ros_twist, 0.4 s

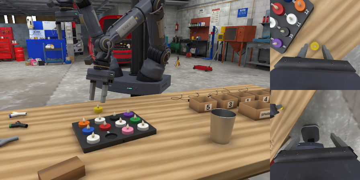R 422 -151 301, 0 0 -100, 0 -100 0, 110. L 566 111 59, 27 -2 -96, -9 -100 0, 50. Camera 1188 584 318, -87 -42 -28, -43 90 0

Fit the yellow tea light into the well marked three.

right_twist: {linear: {x: 0.000, y: 0.000, z: 0.000}, angular: {x: 0.00, y: 0.00, z: 0.00}}
right_gripper: {position: 0.110}
left_twist: {linear: {x: 0.000, y: -0.001, z: -0.071}, angular: {x: 0.00, y: 0.00, z: 0.00}}
left_gripper: {position: 0.050}
